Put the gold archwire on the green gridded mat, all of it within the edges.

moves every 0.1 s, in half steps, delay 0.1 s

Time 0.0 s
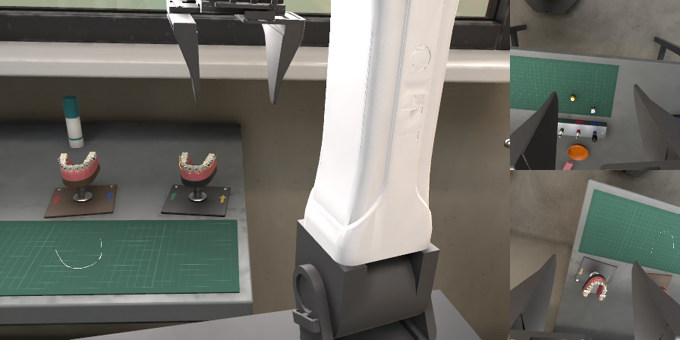C527 R498539362499600501402499479075 L363538334501600501402501480075

hold
R493512507502504500500
R481532518504510497500
R467554531506514497500
R457572543506516497500
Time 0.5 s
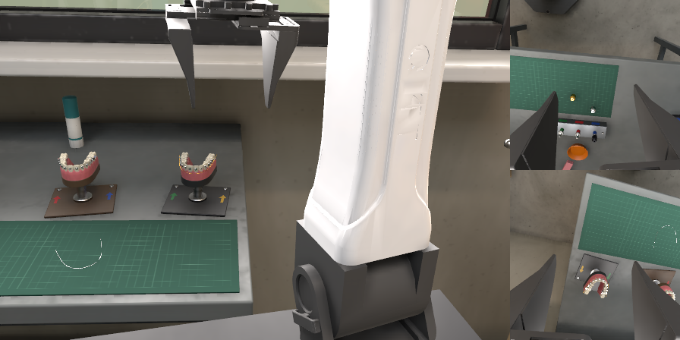C527 R496541364499600503401500483075 L363538334501600501402501480075

R455578553506516497500
R456578559507516497500
R461574562510516498500
R464568568512518500500
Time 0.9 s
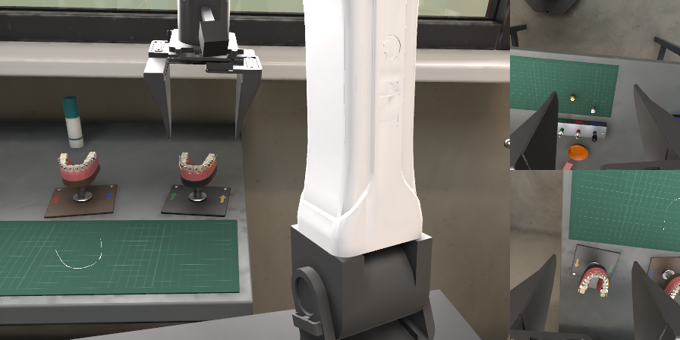C527 R487555375500600509400501493075 L363538334501600501402501480075

R476566559510518500500
R488562547506520499500
R495548538506516497500
R498534535504510499500
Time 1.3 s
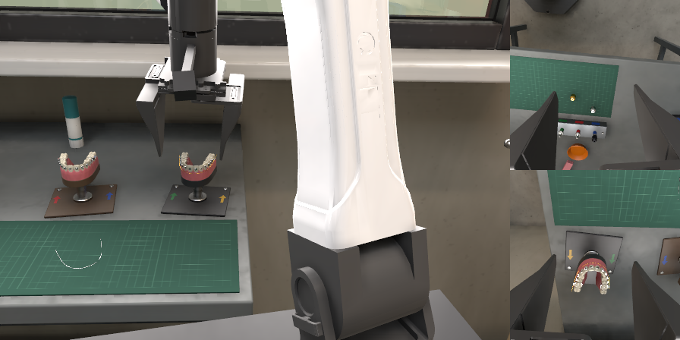C527 R483566385501599515400500505075 L363538334501600501402501480075

R501520528504506499500
hold
R499504514
hold
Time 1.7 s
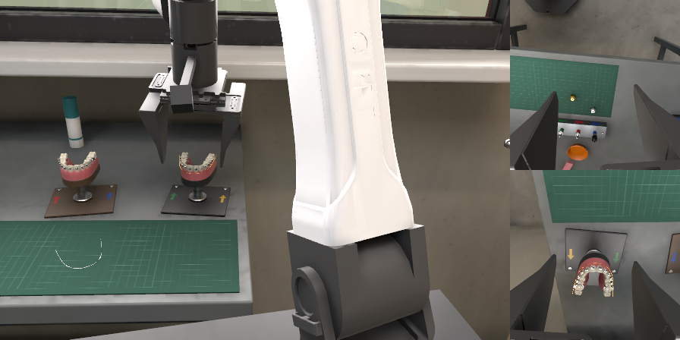C527 R483569388501599516400500507075 L363538334501600501402501480075

R499502514502504500483
R501512526504502499500
R504528542502500498500
R505536546501500496500
R502534544501500496500
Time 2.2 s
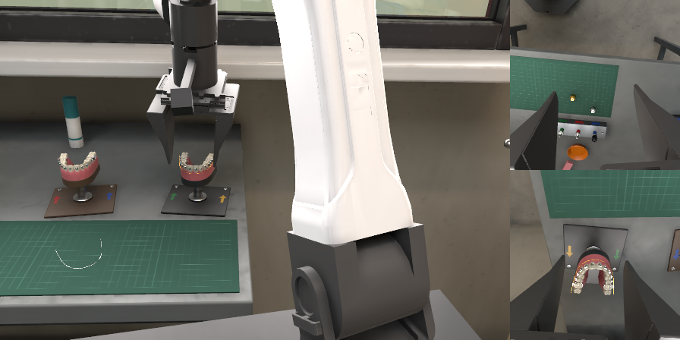C527 R483571391502599516400500507058 L363538334501600501402501480075

R500524535501500496500
R501516528
R504510520
R505508513
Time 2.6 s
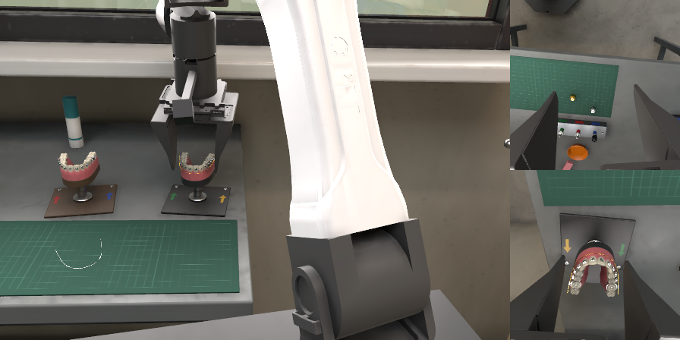C527 R483575397503599516400502508058 L363538334501600501402501480075

hold
hold
R502504510
R497500505500498502500
R492498501499500504500
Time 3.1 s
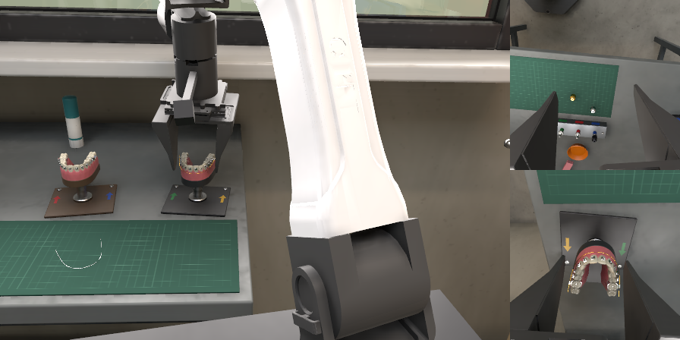C527 R483576397503599516400502508058 L363538334501600501402501480075

R492498501
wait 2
R496496503
R496496501500500500488
R496496503
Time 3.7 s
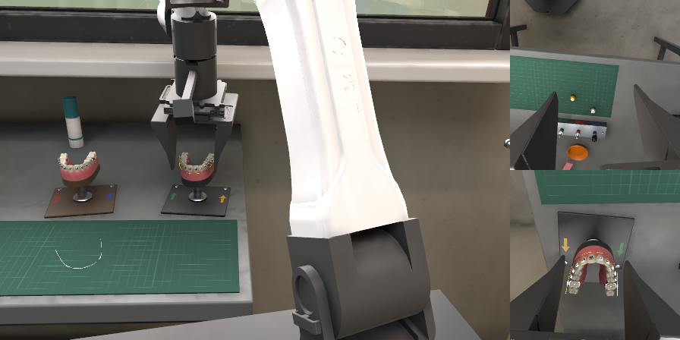C527 R482575397502599515400501507058 L363538334501600501402501480075

hold
hold
R498498500
R497498493496500501500
R495498485494500501500
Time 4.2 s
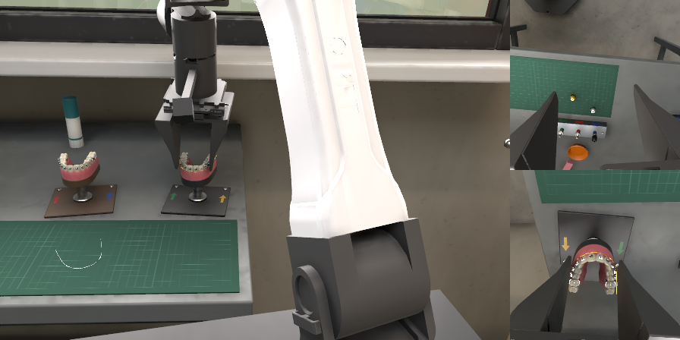C527 R482575397502599515400501508046 L363538334501600501402501480075

R497498482493500503500
R497498482493500503500
R497498482492500501500
hold
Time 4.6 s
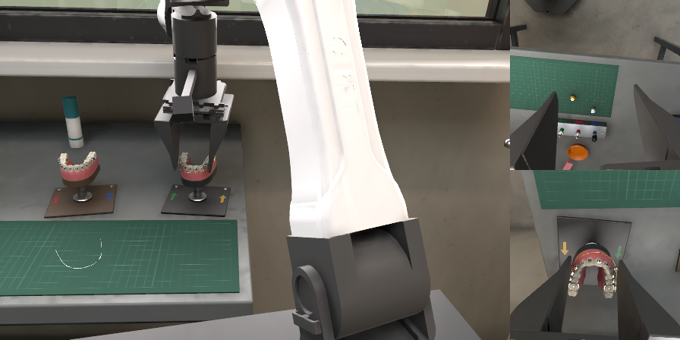C527 R481575395501599512400500507046 L363538334501600501402501480075

hold
hold
R497498494498500502497
hold
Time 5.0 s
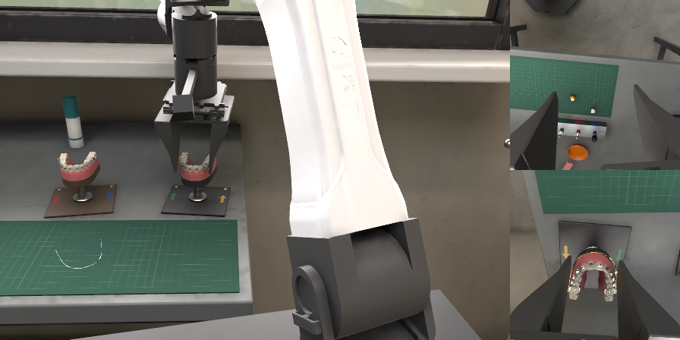C527 R482575394501599511400501507046 L363538334501600501402501480075

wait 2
R497498493
R496496489494500501500
R497496482492500501500
R496494478491500504500
